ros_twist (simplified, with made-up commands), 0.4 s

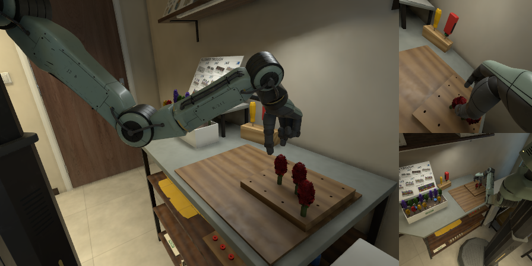R 261 -627 165, 0 1 -100, 84 -54 -1, 35, tips 20 19 149, 20 93 150, 8 52 89, -13 49 80. Base. Camera -368 -574 446, 89 27 -35, 26 -96 -8

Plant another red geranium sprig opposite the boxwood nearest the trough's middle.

twist: {linear: {x: -0.021, y: -0.028, z: -0.005}, angular: {x: -0.02, y: -0.01, z: 0.01}}
gripper: {position: 0.035}
thumb: {thumb_x: 0.000, thumb_y: 0.000, thumb_z: 0.000}
index: {index_x: 0.000, index_y: 0.000, index_z: 0.000}
middle: {middle_x: 0.000, middle_y: 0.000, middle_z: 0.000}
ring: {ring_x: 0.000, ring_y: 0.000, ring_z: 0.000}
cmd_vel: {linear: {x: 0.000, y: 0.000}, angular: {z: 0.000}}
